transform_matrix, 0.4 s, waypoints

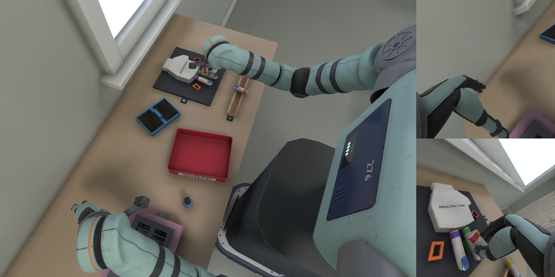R 499 -322 866, 0 -2 -100, 48 -88 1, 14, tips 13 25 105, 19 51 105, 3 52 105. L 490 269 950, -1 0 -100, -100 0 1, 81, tips 13 10 103, 18 -89 104, 3 -90 105. Base. Camera 268 227 1513, 15 -40 -90, -90 -44 5
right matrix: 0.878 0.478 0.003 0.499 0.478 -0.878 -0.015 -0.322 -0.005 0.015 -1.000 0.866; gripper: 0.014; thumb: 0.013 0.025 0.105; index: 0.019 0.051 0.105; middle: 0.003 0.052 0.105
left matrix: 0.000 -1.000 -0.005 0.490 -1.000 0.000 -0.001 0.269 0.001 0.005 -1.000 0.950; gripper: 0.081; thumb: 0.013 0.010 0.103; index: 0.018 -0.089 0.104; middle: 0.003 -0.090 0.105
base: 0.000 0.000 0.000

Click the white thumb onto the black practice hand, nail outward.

right matrix: 0.823 0.567 0.012 0.569 0.567 -0.823 -0.019 -0.373 -0.001 0.023 -1.000 0.873; gripper: 0.000; thumb: 0.015 0.042 0.099; index: 0.018 0.040 0.101; middle: 0.003 0.046 0.103
left matrix: 0.000 -1.000 -0.006 0.490 -1.000 0.000 -0.001 0.269 0.001 0.006 -1.000 0.950
